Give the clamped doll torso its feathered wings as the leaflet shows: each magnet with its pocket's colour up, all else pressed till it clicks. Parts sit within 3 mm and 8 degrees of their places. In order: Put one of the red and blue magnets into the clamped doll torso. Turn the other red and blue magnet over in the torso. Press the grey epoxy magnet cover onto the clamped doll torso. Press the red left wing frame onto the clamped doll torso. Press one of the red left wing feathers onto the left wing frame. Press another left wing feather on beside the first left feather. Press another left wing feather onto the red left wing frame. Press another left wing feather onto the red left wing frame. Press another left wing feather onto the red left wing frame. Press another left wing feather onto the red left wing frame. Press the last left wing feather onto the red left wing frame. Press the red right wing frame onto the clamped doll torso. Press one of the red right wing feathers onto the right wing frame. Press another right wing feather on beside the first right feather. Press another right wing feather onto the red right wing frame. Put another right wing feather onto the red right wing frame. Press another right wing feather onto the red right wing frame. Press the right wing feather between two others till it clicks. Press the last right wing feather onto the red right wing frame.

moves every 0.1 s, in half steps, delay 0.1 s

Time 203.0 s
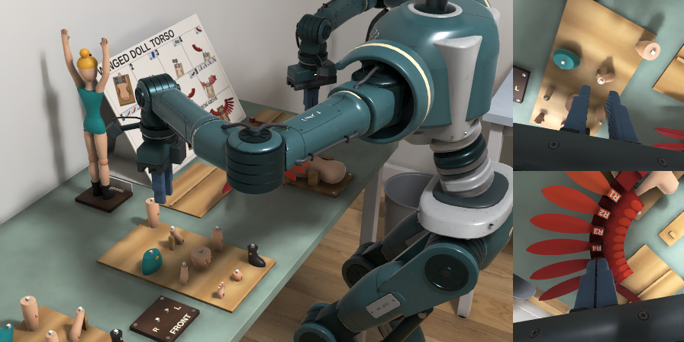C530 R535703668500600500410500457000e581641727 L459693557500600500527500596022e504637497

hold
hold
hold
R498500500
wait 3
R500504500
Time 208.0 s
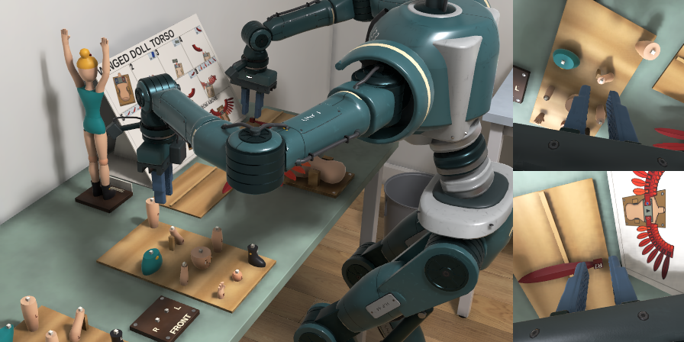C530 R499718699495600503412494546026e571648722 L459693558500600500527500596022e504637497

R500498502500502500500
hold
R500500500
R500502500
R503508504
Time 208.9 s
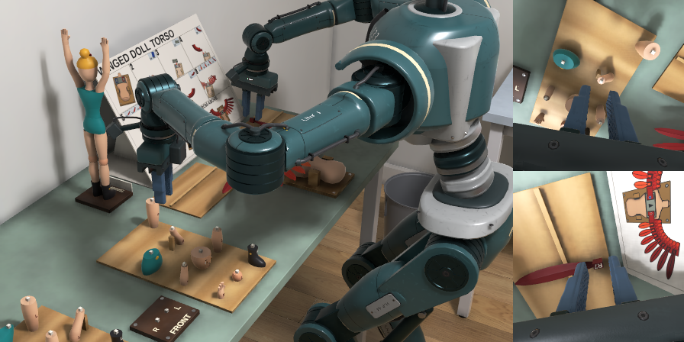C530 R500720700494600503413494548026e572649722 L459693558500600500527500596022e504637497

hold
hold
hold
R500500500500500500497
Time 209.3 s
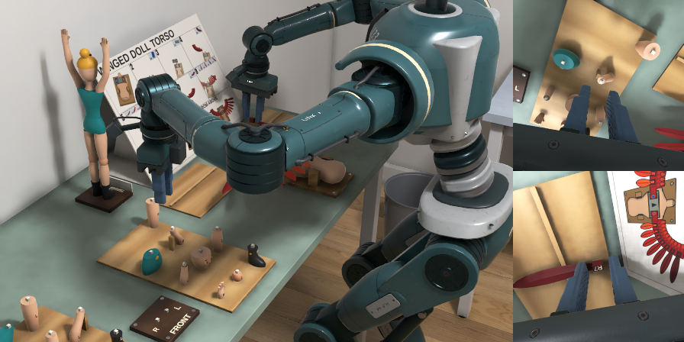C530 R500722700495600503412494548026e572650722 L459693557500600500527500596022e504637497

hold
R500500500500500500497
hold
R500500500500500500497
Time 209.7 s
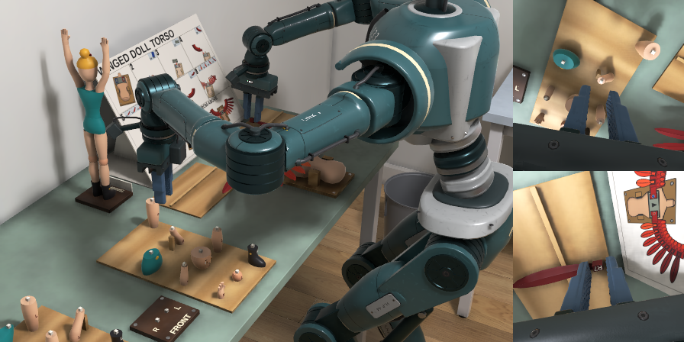C530 R500722700495600503412494548020e572650722 L459693557500600500527500596022e504637497

hold
R500500500500500500497
hold
R500500500500500500497
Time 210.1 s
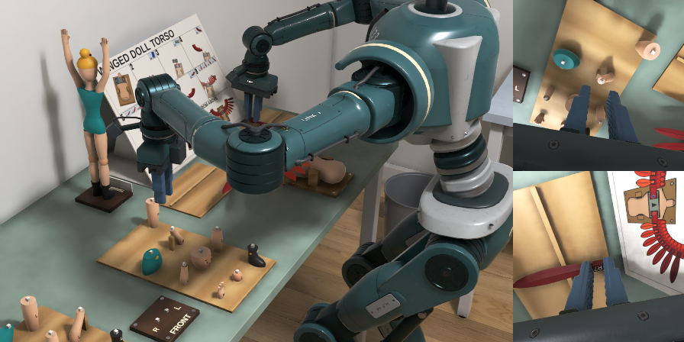C530 R500722700495600503412494548014e572650722 L459693557500600500527500596022e504637497

hold
R500500500500500500497
hold
R502490500
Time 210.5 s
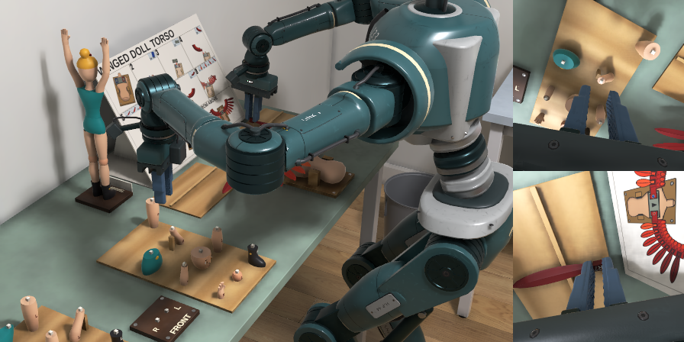C530 R500722700495600503412494548011e572650722 L459693557500600500527500596022e504637497

R502476500
R504466497500496500500
R507464493500490498500e505478505
R511462490500484498500e507474507
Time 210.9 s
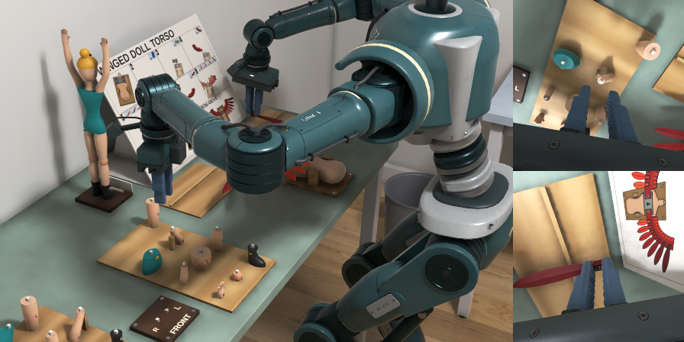C530 R500716700494600503411494546011e573648723 L459693558500600500527500596022e504637497

R517462488500480498500
R520456483500474498500
R522450481500470498500
R525456478500468498500
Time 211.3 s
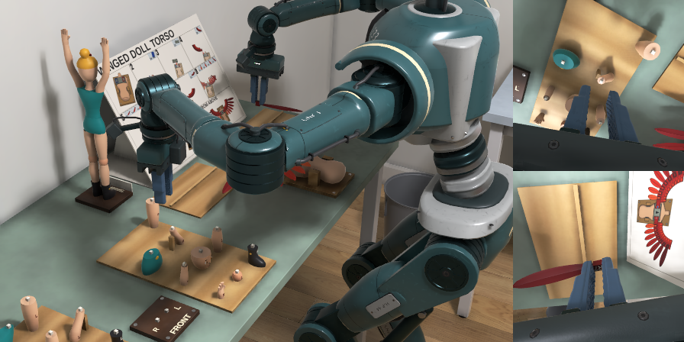C530 R504706696495600502405495530011e575643725 L459693558500600500527500596022e504637497

R527468478500464498500
R527482476500462498500
R527494478500464498500
R529500478500464498500
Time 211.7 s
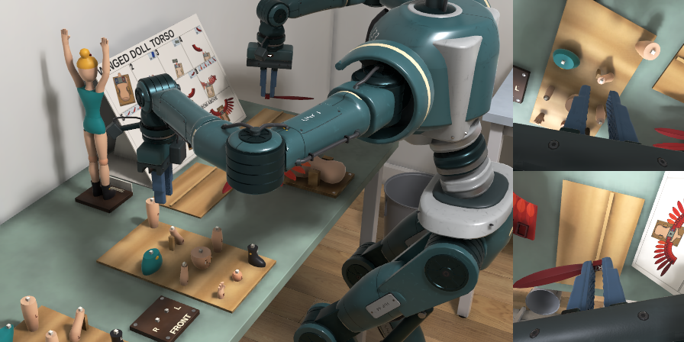C530 R510700691496600501400496502011e578640726 L459693557500600500527500596022e504637497

R529500476500462498500
R527500476500462498500e506492503
R527502478500464498500
R529500478500464498500
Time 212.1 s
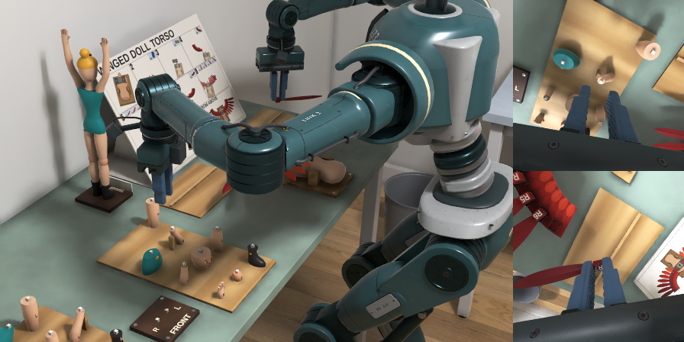C530 R516700686497600500404497474011e580639727 L459693557500600500527500596022e504637497

R529500476499464496500
R527500476502464498500
R527502478502464498500
R528502480500466498500
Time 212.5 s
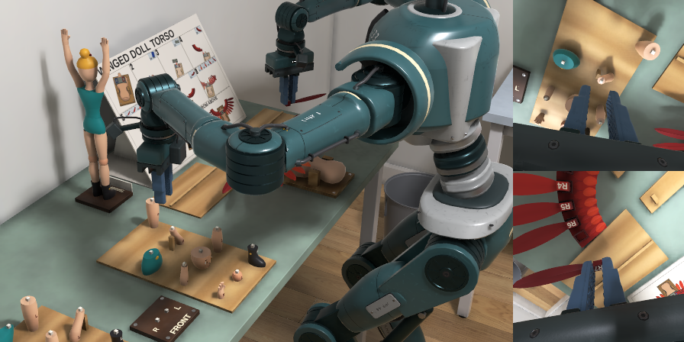C530 R522700681498600500415499448011e581639728 L459693557500600500527500596022e504637497

R526500480500468498500
R522500483500472498500
R516502486502478498500
R513506490502484500500
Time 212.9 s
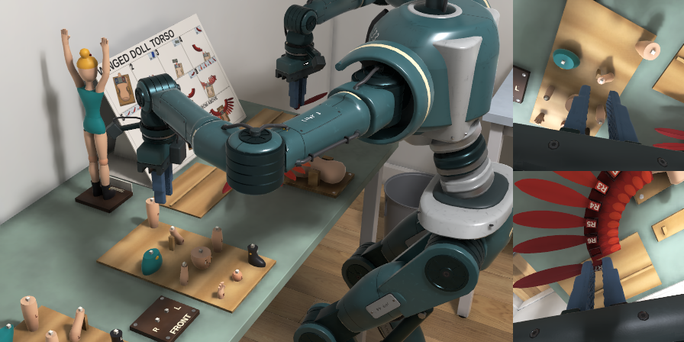C530 R528700677500600500429500429011e582640728 L459693557500600500527500596022e504637497

R507512493500490500500
R504512497
R500506500500498500500
hold
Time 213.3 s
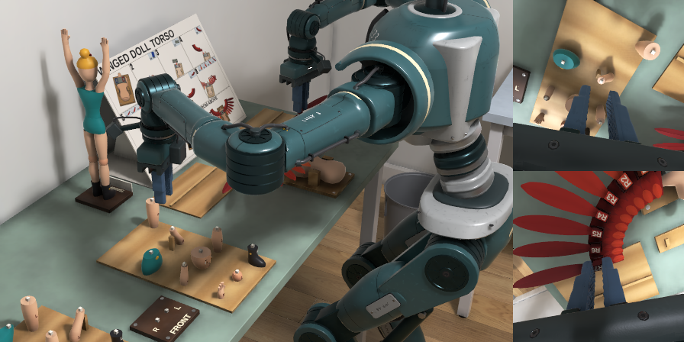C530 R529703676500600500434500425011e582641728 L459693558500600500527500596022e504637497

hold
R500506502500500500494
R499510504498500500494
R498508502498500500495
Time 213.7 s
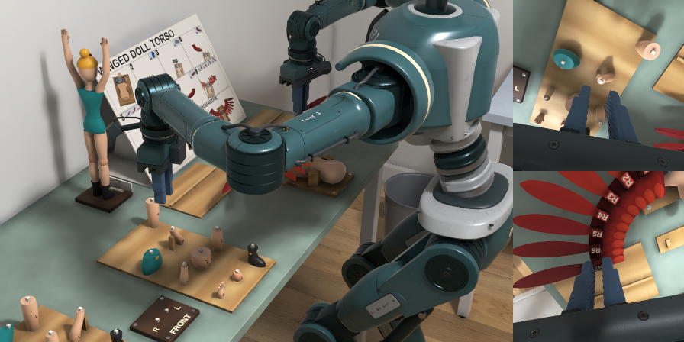C530 R529704676500600500435500424011e582641728 L459693557500600500527500596022e504637497

R500506500
R500506500
R500508500
R500512500
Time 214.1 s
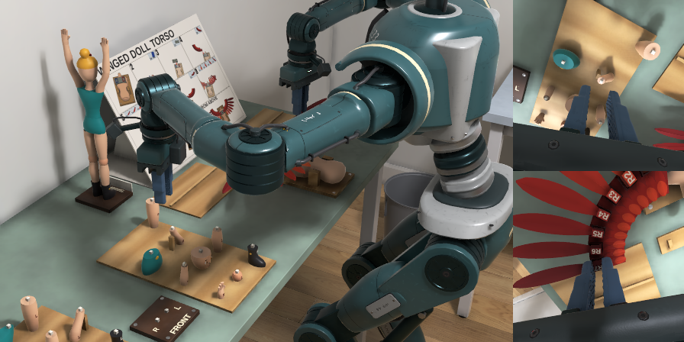C530 R529705676500600500435500424010e583642728 L459693557500600500527500596022e504637497

R500516500
R500520500
R502524500e498506498
R502524500e498506498
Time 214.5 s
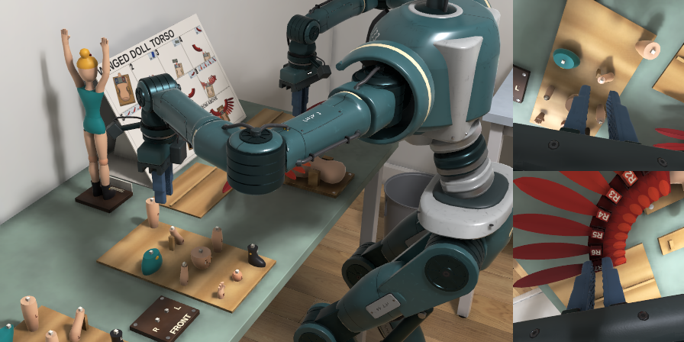C530 R529706676499600500435499424010e583643728 L459693557500600500527500596022e504637497

Re498506498
R502510498
R502500498
R500498498
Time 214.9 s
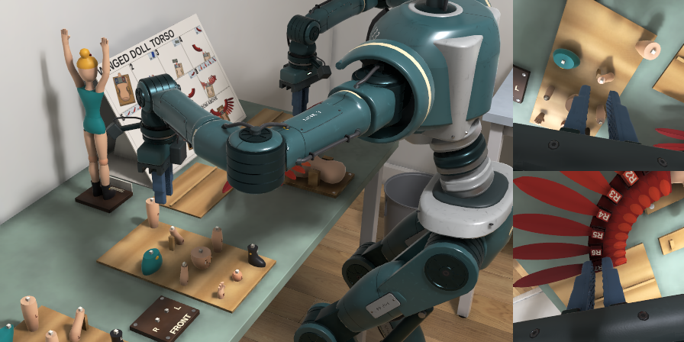C530 R529706676499600500435500424010e582642728 L459693557500600500527500596022e504637497

R500496498
hold
hold
R500498500500500500519
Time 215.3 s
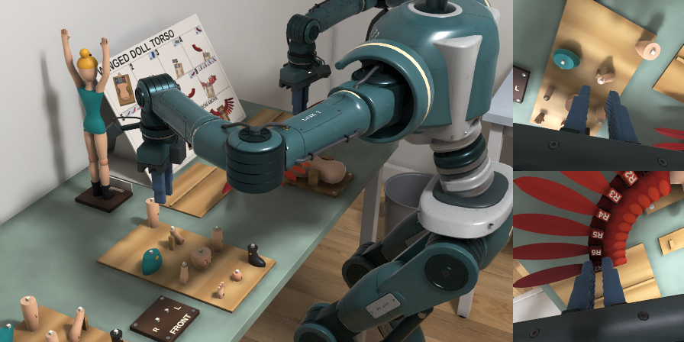C530 R529706676500600500435500424010e582642728 L459693558500600500527500596022e504637497

hold
hold
hold
R500498500
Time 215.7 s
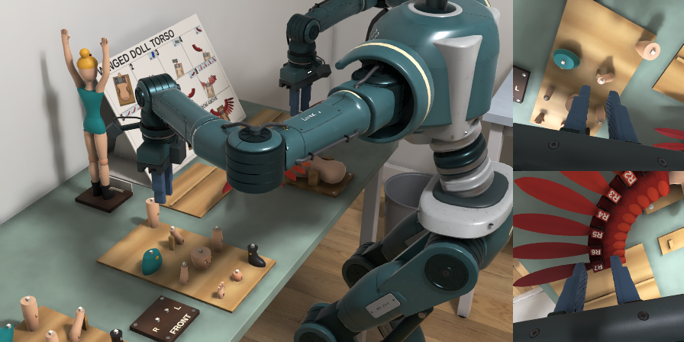C530 R529705676500600500435500424029e582641728 L459693557500600500527500596022e504637497

R500484500
R501468504
R502458514
R501450526
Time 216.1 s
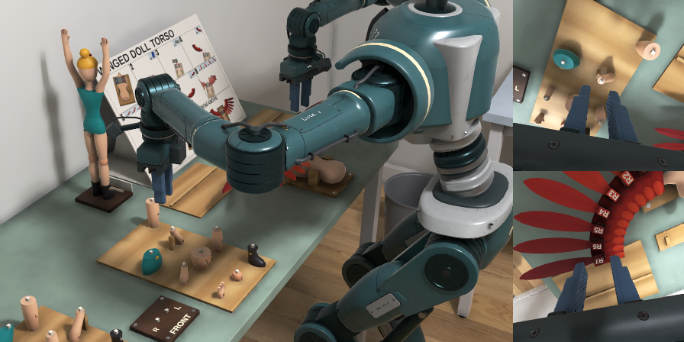C530 R529701677500600500435500424029e583640728 L459693557500600500527500596022e504637497

R502444542
R501444552
R501450550
R500456542
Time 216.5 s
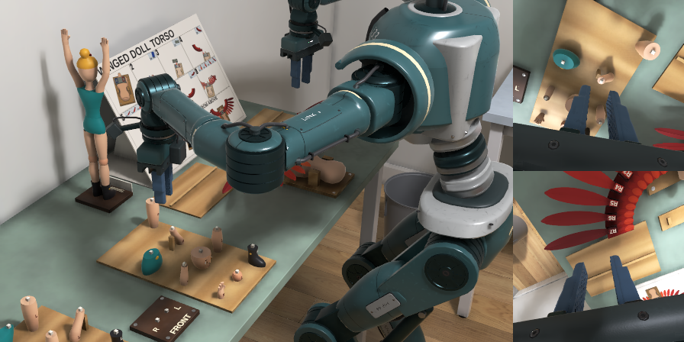C530 R529688686499600500434500424029e589635730 L459693558500600500527500596022e504637497

R500466530
R499478520
R500490512
hold
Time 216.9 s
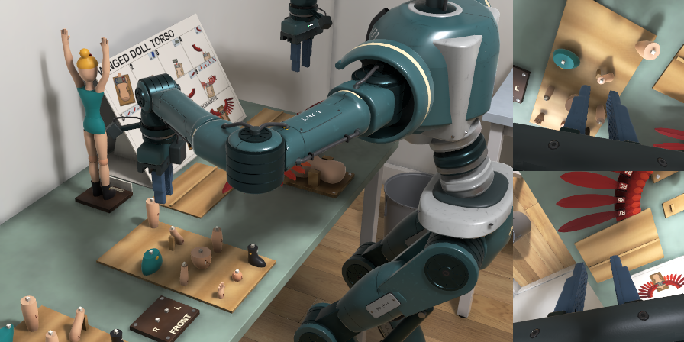C530 R529682693500600500435500424029e593632731 L459693557500600500527500596022e504637497

R500500500
hold
hold
hold
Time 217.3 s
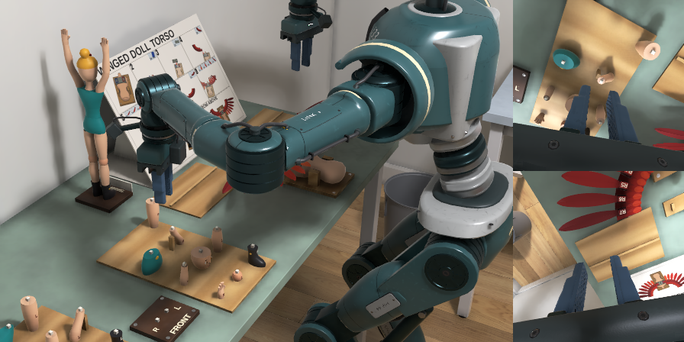C530 R529682693500600500435500424029e593632731 L459693557500600500527500596022e504637497

hold
hold
hold
hold
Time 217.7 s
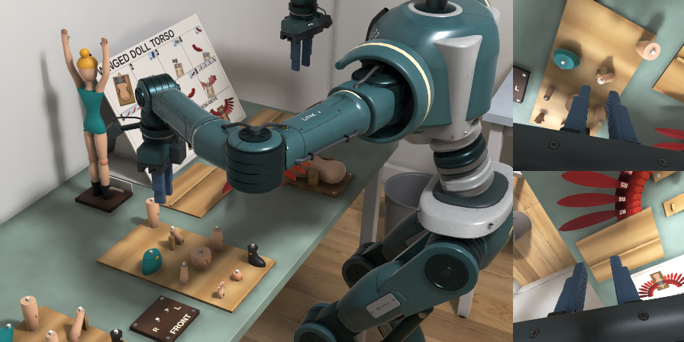C530 R529682693500600500434500424029e593632731 L459693557500600500527500596022e504637497

done
